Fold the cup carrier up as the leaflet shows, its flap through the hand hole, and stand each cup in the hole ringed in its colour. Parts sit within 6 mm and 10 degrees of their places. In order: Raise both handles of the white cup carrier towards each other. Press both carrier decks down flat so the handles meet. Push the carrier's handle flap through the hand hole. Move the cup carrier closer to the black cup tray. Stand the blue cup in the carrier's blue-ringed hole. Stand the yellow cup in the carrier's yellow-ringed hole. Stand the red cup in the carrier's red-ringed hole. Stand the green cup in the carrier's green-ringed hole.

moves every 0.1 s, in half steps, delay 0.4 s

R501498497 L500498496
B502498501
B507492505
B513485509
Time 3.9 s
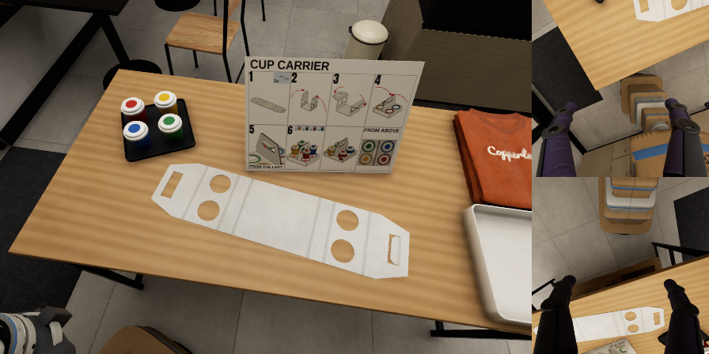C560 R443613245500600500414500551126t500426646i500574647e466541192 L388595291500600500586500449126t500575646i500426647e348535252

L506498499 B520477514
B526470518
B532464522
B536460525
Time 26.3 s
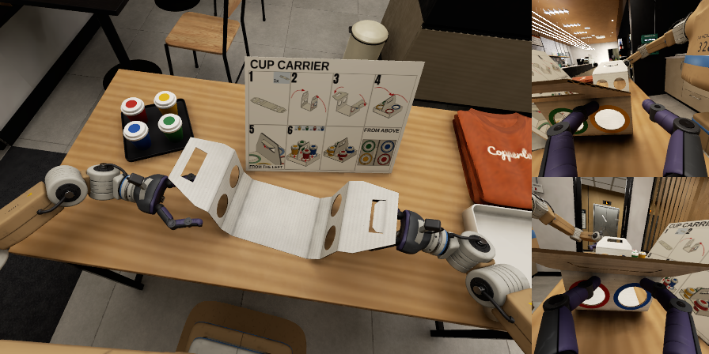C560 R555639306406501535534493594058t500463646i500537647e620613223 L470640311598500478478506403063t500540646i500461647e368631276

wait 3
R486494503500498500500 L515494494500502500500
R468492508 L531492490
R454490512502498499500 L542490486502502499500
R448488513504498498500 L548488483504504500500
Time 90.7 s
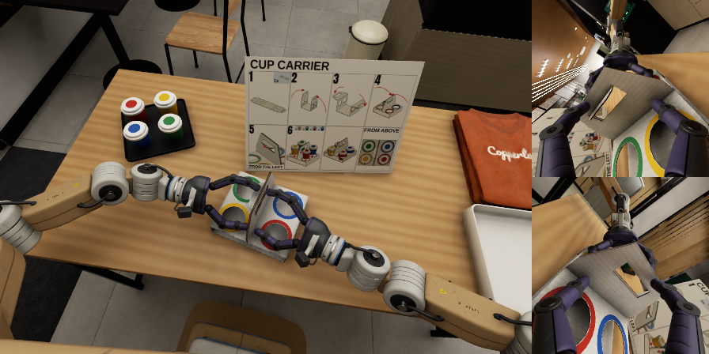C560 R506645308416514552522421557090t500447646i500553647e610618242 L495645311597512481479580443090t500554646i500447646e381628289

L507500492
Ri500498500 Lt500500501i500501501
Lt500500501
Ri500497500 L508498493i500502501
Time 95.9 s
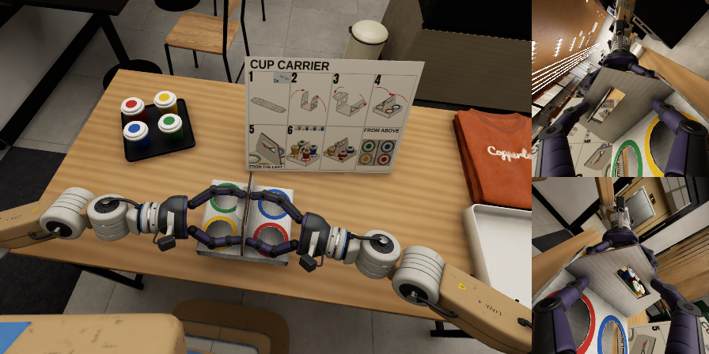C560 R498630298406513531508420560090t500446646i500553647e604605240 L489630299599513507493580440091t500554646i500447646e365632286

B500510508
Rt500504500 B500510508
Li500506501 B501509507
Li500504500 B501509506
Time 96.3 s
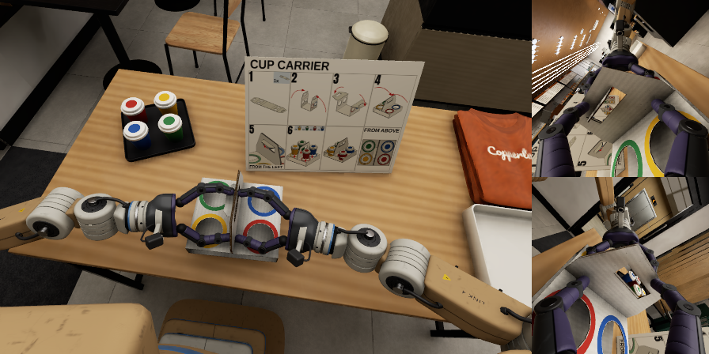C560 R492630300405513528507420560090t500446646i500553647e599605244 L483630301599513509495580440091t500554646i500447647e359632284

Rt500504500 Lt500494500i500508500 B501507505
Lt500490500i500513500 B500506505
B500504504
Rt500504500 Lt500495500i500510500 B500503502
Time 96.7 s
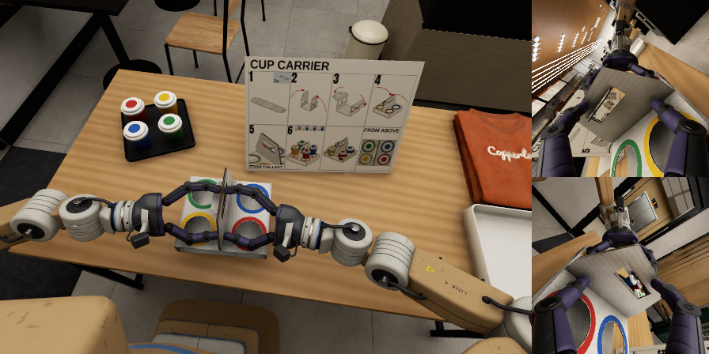C560 R486630302404513526505420560090t500446646i500553647e595605247 L477630302599513511496580440090t500554646i500446647e354632283

Ri500496500 Lt500499501i500505501 B500502502
Ri500498500 Lt500502500i500501501 B501510508
Rt500503501 Lt500503500i500499501 B502523518
Ri500499501 B502532525
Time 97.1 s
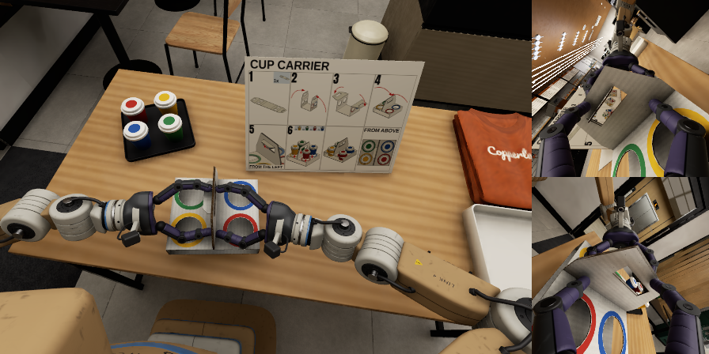C560 R482630302404514525504420560087t500447646i500551647e592605249 L474630302598513512497580440080t500548646i500451646e351632282

Li500497500 B502532524
Ri500500501 Lt500504500 B502521516
B504509507
Rt500502500i500501500 B511505501
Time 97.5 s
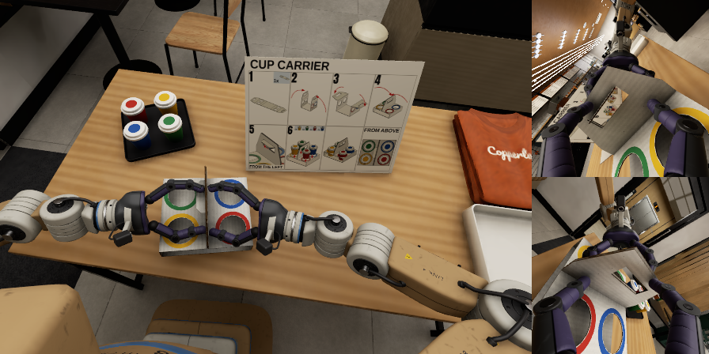C560 R473631304403513522503420560086t500447646i500550646e582605257 L465630304598513516499580440079t500548646i500453646e339632278

Li500497501 B522509499
Rt500501500i500502500 B530514499
B533515500
Ri500502501 B530513500
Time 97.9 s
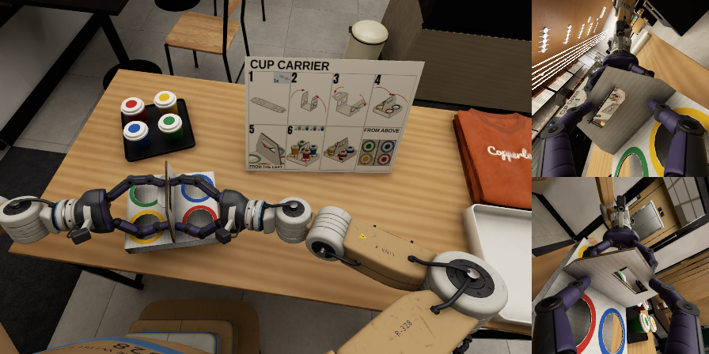C560 R461630306403514518500420560086t500448646i500550647e575605263 L452630306597513520502580440080t500549646i500452646e332632278

Rt500500501 Lt500503500i500497500 B521509500
Rt500499501i500502501 B510504500
Rt500498500
hold
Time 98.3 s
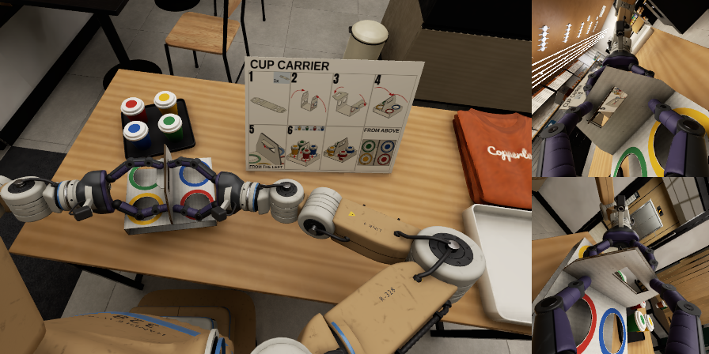C560 R455631320403514518500420560086t500449646i500551646e569605276 L447630319597513520502580440082t500550646i500451646e326632290

Ri500503500
Rt500498500i500504500
Rt500497500
hold
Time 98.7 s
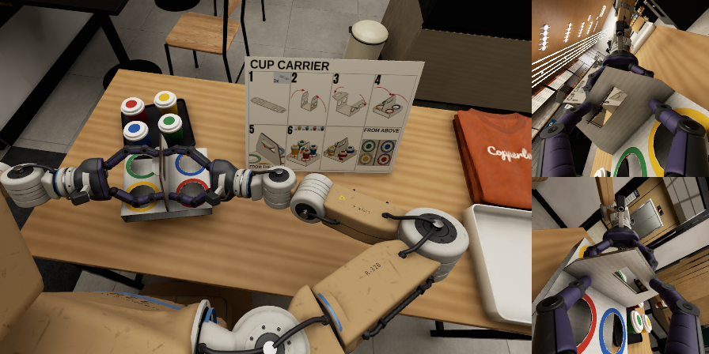C560 R454630323403514518500420560086t500449647i500551647e568605278 L446630322597513520501580440083t500550646i500451646e325632293

Ri500505500
Rt500497500
Rt500497500i500505500
R491498496 L505500497500502500500
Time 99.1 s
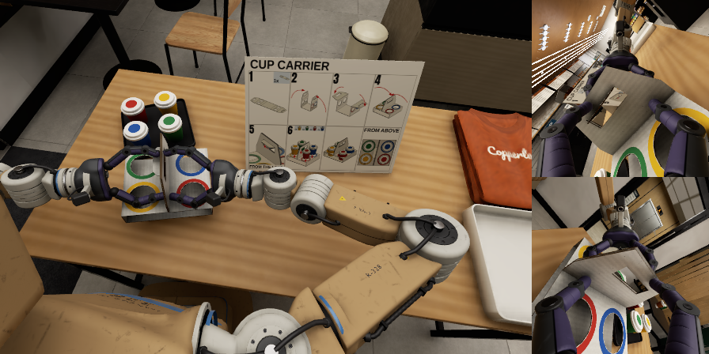C560 R454631323403514518500420560086t500448646i500551647e568605278 L446630323597513520501580440083t500550646i500451646e325632293

R490506494500504496500 L506508499500506496500
R487514493500508491500 L504520500501510493500
R487518493500510491500 L504526500500512491500
R487522493500510491500 L504528500500514491500
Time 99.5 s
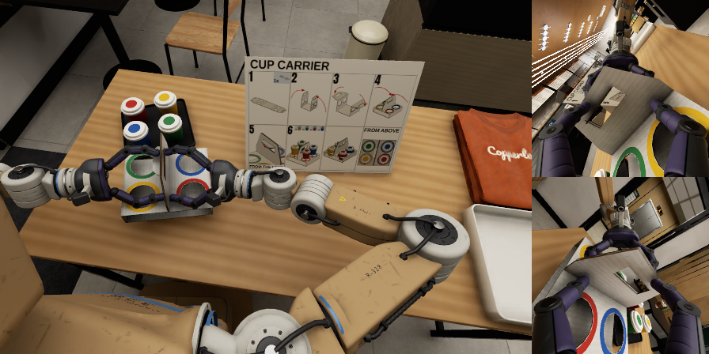C560 R454631323403513518500420560090t500446646i500553647e568605279 L446630322597513519501580440086t500552646i500449646e325632293

R487520493500510491500i500502500 L504528500500514491500
R487522493499510489500t500500499i500501500 L504528500499512489500
R487520493499510489500 L506526499500512491500
R489518492500508491500 L505522497501510493500
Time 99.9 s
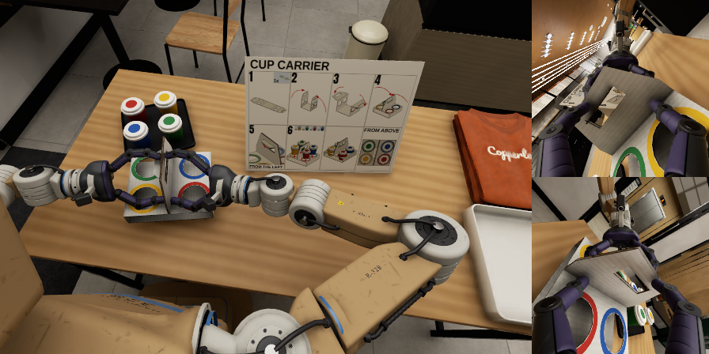C560 R454635323405520526500420561092t500446646i500554647e568606278 L445635323599507511501580440086t500552646i500449646e325636291

R490510494500504496500t500503501i500495501 L507512496500506496500
Rt500507501i500489501 L507502496
Rt500511501i500483501
hold
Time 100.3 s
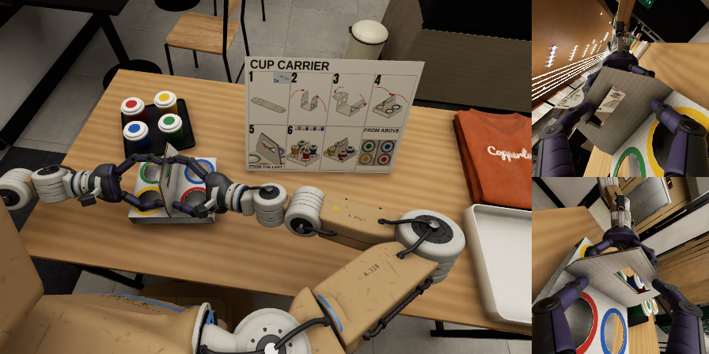C560 R453641322410527533499421561093t500446645i500555646e567607279 L445641323600500503502579439087t500552646i500448646e327639289

Ri500486501
Rt500503500i500492500
Rt500499500i500497500 L507496496
R491502496t500498500i500500501 L507500496
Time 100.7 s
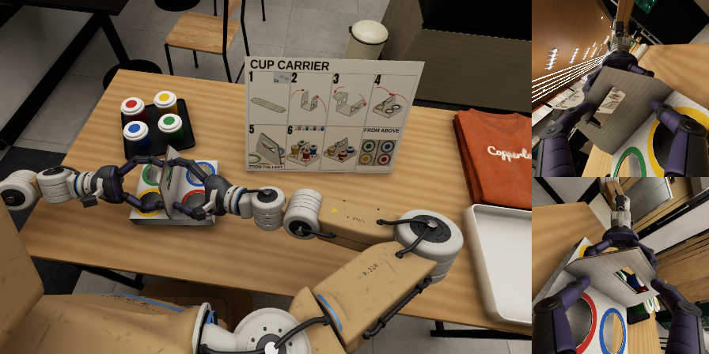C560 R453641323410527534499421561082t500451646i500550647e567607279 L445642323600499502502579439087t500553646i500449646e327639289

R491508496t500497500i500502500 L507506496
R491512496i500503500 L507508496
R491510496t500496500 L507508496
R491506496i500503500 L508504498
Ri500503501
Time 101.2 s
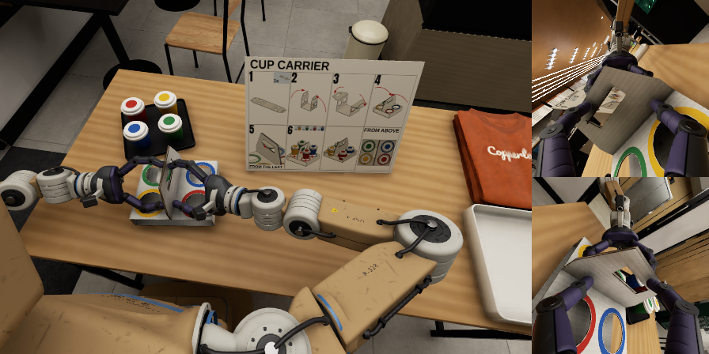C560 R453642323410527534499421561078t500452646i500547647e567608279 L445643323600499502502579439087t500553646i500450646e327640289

Ri500503501
Ri500503501
R491496496 L506496494
R498496496 L500494496
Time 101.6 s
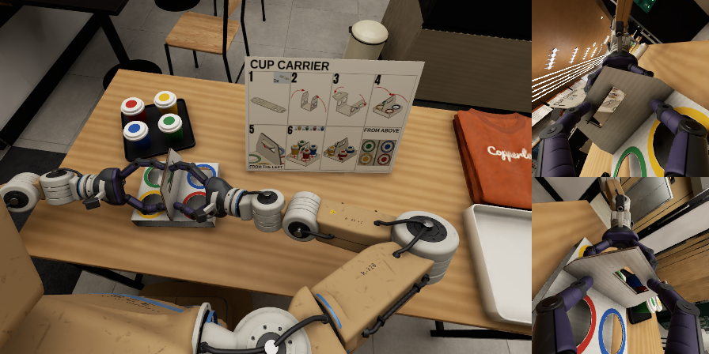C560 R453644323410527534499421561079t500452646i500548646e567609279 L445645323600499502502579439087t500553646i500450646e328640289

R504496498501496502500t500497500 L495494496499500503500
R507500501502490508500i500502500 L488492495500492509500
R511502503502482512500t500498500i500503500 L484490495501482515500t500501500i500499500
R515498503501482513500 L484490495503482514500
R520492503502484512500 L480490497501484511500
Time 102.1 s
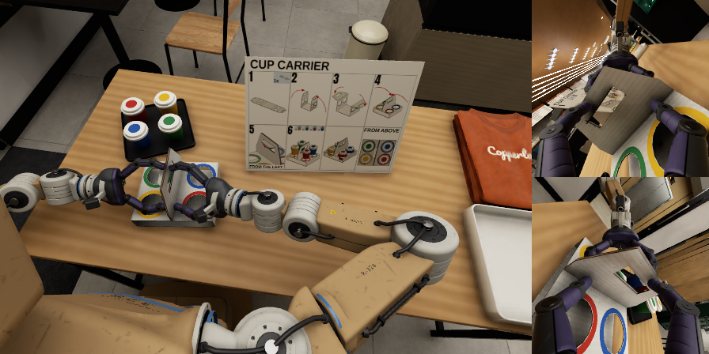C560 R454644322410527533499421561084t500449646i500550647e567609279 L445644323600499502502579439087t500552646i500448646e327640289

R529486502501486511500 L473486497500486509500
R537480500502490508500 L466480496502490508500
R538474499500494504500 L463474495501494506500
R534472500 L464474497
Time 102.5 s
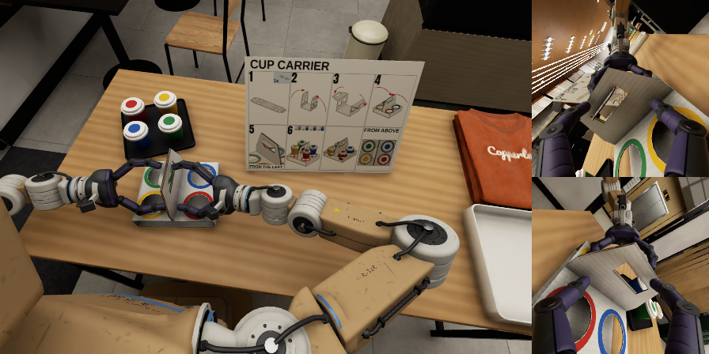C560 R456644323404518523499420561089t500447646i500552647e568610277 L442643323599508513501580440089t500553646i500448646e322638286

R520482498 L477482496
hold
hold
hold
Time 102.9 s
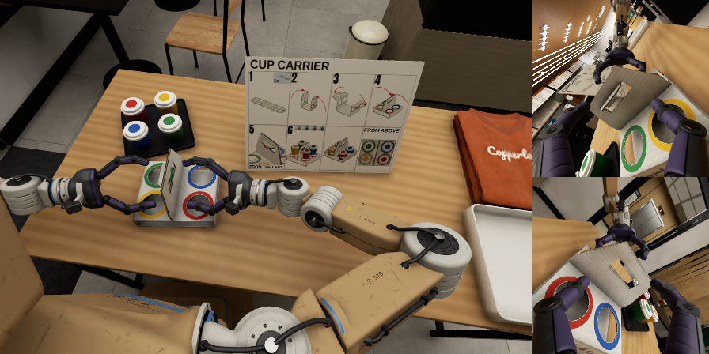C560 R464640323402514517499420560089t500447646i500553647e571608272 L434639323597514520501580440089t500553646i500448646e315633283

hold
hold
L499498498
R496496497 L496498497
hold
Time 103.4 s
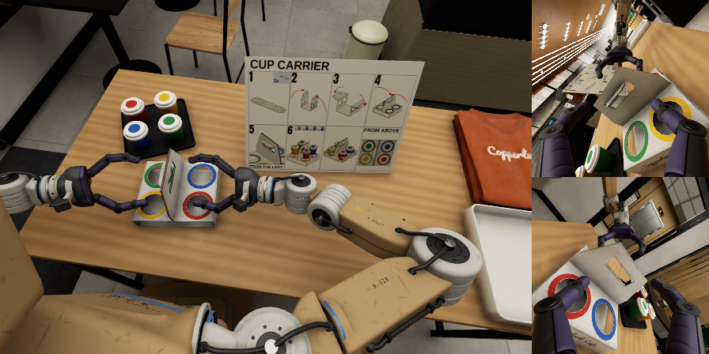C560 R466638323402514517499420560089t500447646i500553647e571607271 L433638322597514520501580440089t500553646i500448646e315632283

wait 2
R498494505508496498500t500506500i500496499 L495496498
R495492516516492496500 L489494497
R494488526523488492500i500496500e484488534 L487492498
R492484532528486489500t500501500i500497500e479484541 L487492498
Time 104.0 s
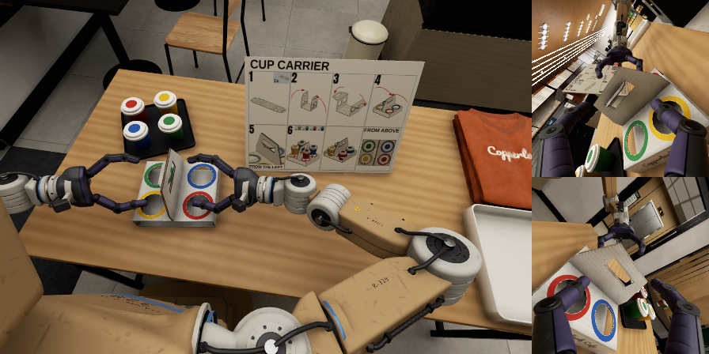C560 R465638323402514517499420560089t500447646i500553647e571607272 L432638322597514520501580440089t500553646i500448646e314632282

R490484535533486489500t500504500i500492500e477484542 L487492498
R490484535533484489500t500498500i500497500 L486494496
R491484537532484487500t500503500i500493500 L486494496
R490482535533484489500t500499500i500503500 L486492496
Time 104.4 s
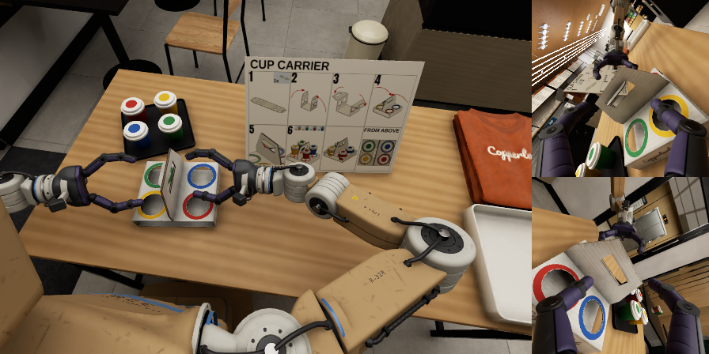C560 R464636328402517511490412546079t500452646i500548646e569605277 L430637322597514520501580440089t500553646i500448646e313631281

R490482535533484489500 L485490497
R492484536532484487500 L482490496
R491484534532484487500t500499500 L479490495
R490482535534484488500 L479490495
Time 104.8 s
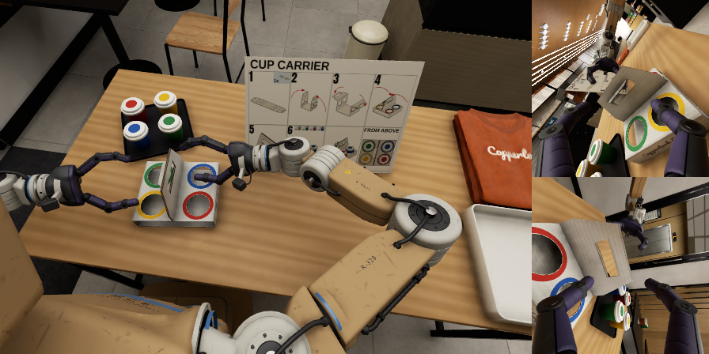C560 R462634337403523504479405522072t500454646i500543646e563601286 L427636322597514520501580440089t500553646i500448646e310629280

R488484536534484488500 L477490496
R487488535533486489500 L477488496
R485488531533486489500 L477488496e485480490
R483492527532484487500 L479490495
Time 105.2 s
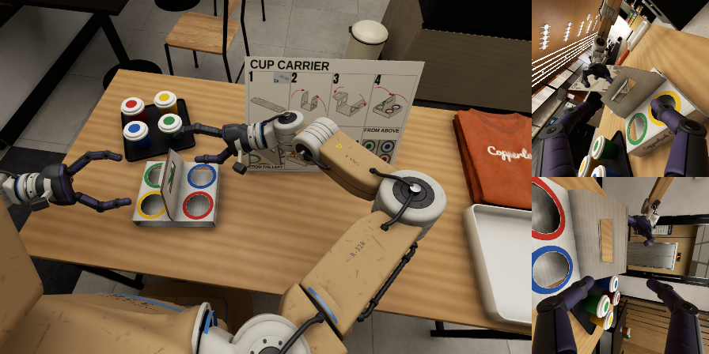C560 R461631344405531498469405495077t500453646i500547646e557596293 L423635322597514520501580440089t500553646i500448646e307627277

R480494527533484486500 L479488495
R478498523533484489500 L479488495
R476500522533486489500 L479490495
R472502520533486489500 L479490495
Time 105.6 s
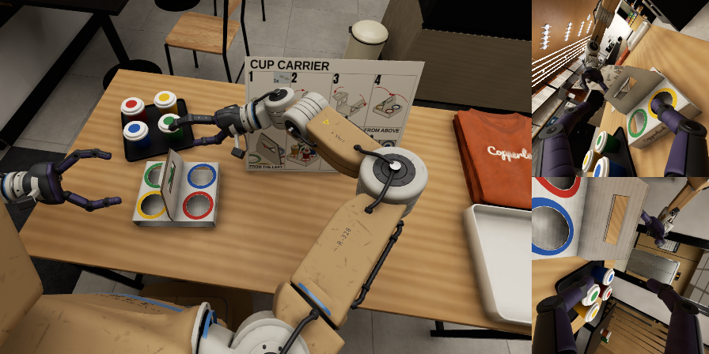C560 R458629352408540496464412469078t500453646i500547646e549590300 L418633321597514520501580440089t500553646i500448646e304623274

R470506516533484489500 L479490495
R469508515532484487500 L482490496
R467510514532486487500 L480490497
R466512512533486489500 L479488495
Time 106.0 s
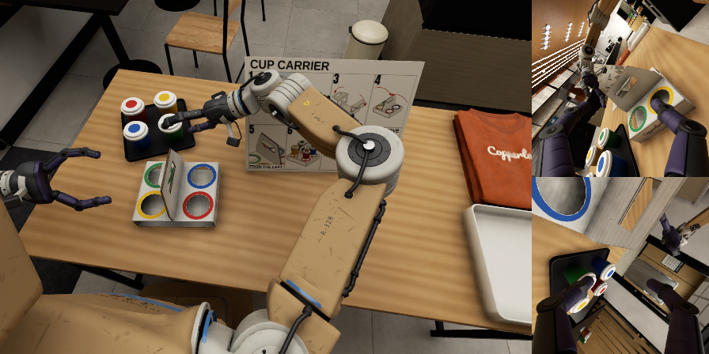C560 R452630357413548496462426444078t500453646i500547646e540585304 L414631321597514520501580440089t500553646i500448646e301620271

R466514512533484489500 L482490496
R466514512533484489500e449482512 L485490497
R466514512533484489500e451486511 L487492498
R467510511533486489500 L491492496
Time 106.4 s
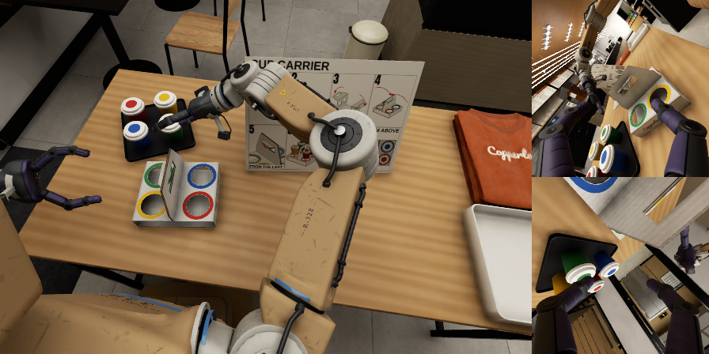C560 R445633361418557498464445424078t500453646i500547646e531581308 L409629320597514520501580440089t500553646i500448646e299617267

R466512509533484489500 L492492498
R467512511533484489500 L492494498
R467512511533486489500 L492494498
R469512510531486490500 L491494496
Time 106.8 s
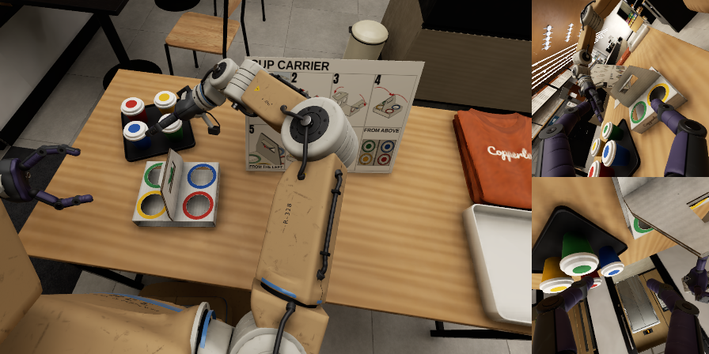C560 R437637364423563503471468410078t500453646i500547646e521578310 L406628320597514520501580440089t500553646i500448646e297615265

R476510506523490492500 L493492495
R484504504515494494500 L494494497
R494500501510496497500
R499498498
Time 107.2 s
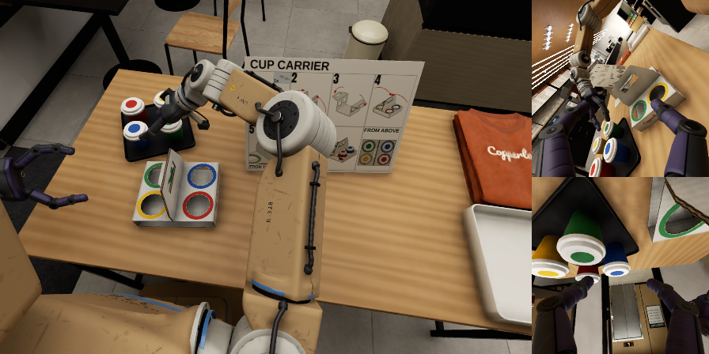C560 R430640367427568509481493402078t500453646i500547646e512576311 L403627320597514520501580440089t500553646i500448646e297613263

hold
hold
L501496497
hold
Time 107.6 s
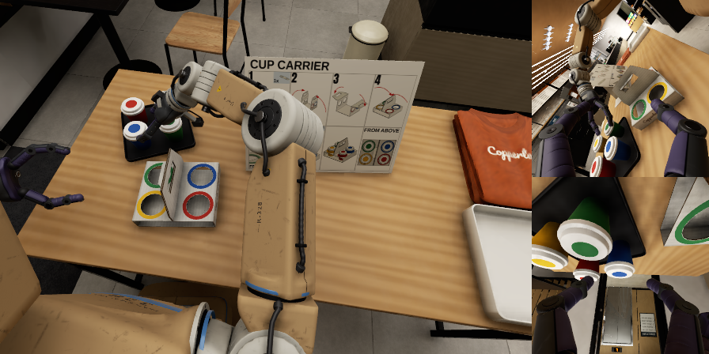C560 R427641368429569512484501401078t500453646i500547646e510576311 L402627320597513520501580440089t500553646i500448646e296613262

R505498497
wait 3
R487514501t500502500i500496500
R471532505498500501500t500506500i500491500
R462540505t500502500i500497500
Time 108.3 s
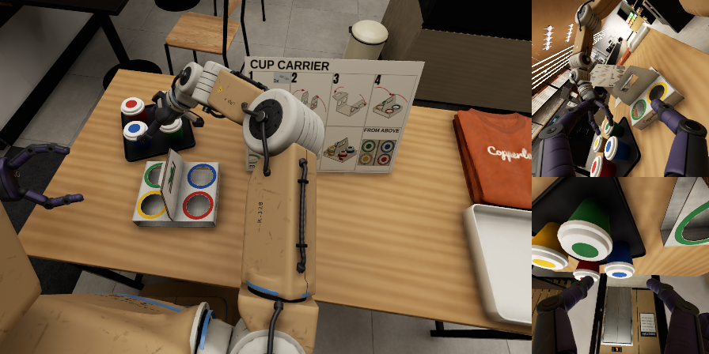C560 R428641368429569512484501401078t500453646i500547646e510576311 L402627320597513520501580440089t500553646i500448646e296613262

R462538505t500506500i500492500
R468534504t500499500i500502500
R471528502t500499500
R484514500
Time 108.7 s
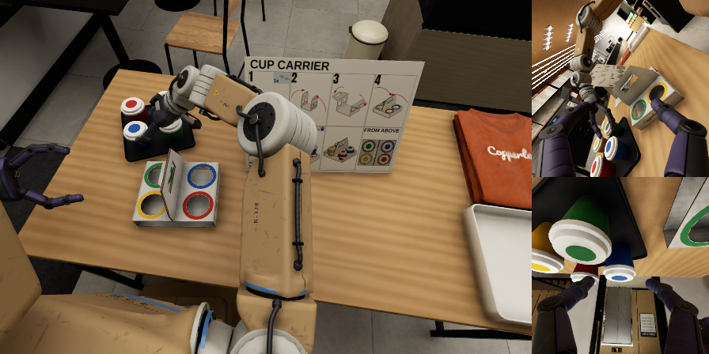C560 R423646369429569511484500401069t500456646i500542646e504582313 L402627320597514520501580440089t500553646i500448646e296613262

hold
hold
hold
hold
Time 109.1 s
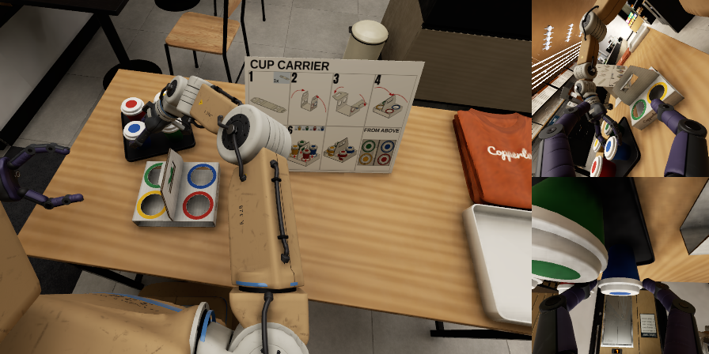C560 R416653370429569511484500401069t500456646i500542646e498588314 L402627320597514520501580440089t500553646i500448646e296613262

Rt500505500i500495500
hold
Rt500505500i500495500
Rt500505500i500495500
Rt500505500i500495500
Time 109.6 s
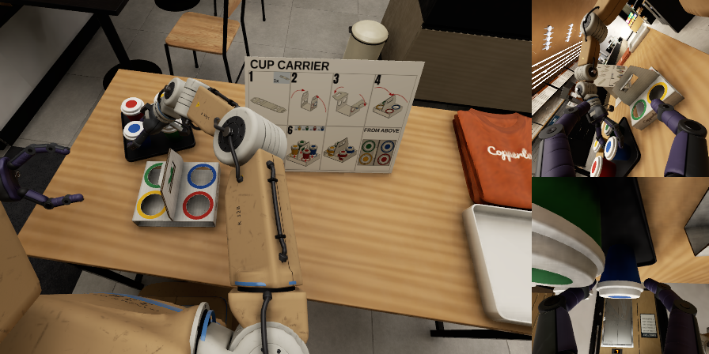C560 R416654370429569512484500401070t500456646i500543646e498588314 L402627320597513520501580440089t500553646i500448646e296613262

Rt500505500i500495500
Rt500502500i500497500
Rt500504499i500492499
Rt500506499i500489498
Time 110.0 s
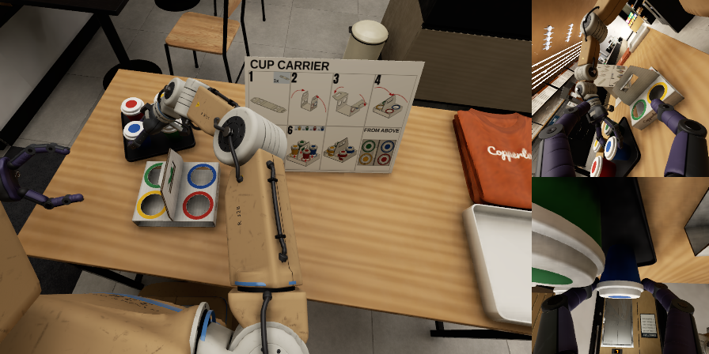C560 R416654370429569512484500401057t500463646i500537646e498588314 L402627320597513520501580440089t500553646i500448646e296613262

hold
Rt500507499i500489498
hold
hold
R504472498 L506498511507504508500t500497500i500504500
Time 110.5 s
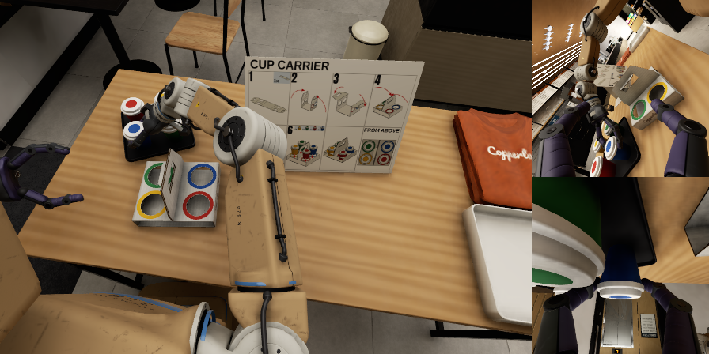C560 R416654370429569512484500401055t500464646i500536646e498588314 L402627320597513520501580440089t500553646i500448646e296613262

R504444498 L511500524512506514500t500494500i500509500
R504416498 L512500530517506518500t500498500i500503500
R507402496 L513502532518506520500t500495500i500507500
R530404488 L514504538520508523500t500502500i500502500
R558422477 L517504543523510526500t500498500i500507500
R587454471 L518502545524510528500i500498500
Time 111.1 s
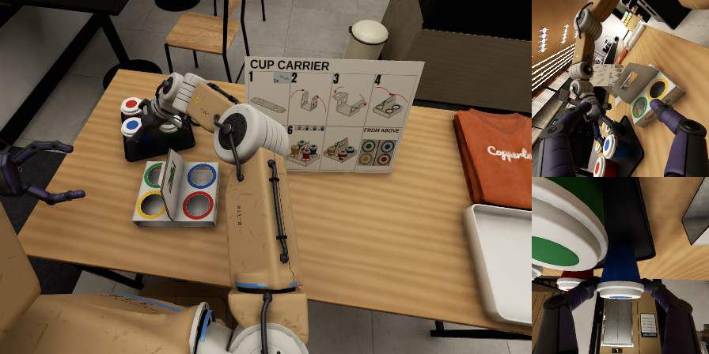C560 R416647370429569512484500401055t500464646i500536646e499582313 L403627323597519518494583445080t500549646i500453646e298614268

R603478467 L518502545525510529500
R606490465 L518504545525510529500
R610492463 L516504546525510529500
R611492465499500498500e591498466 L516504546524510528500
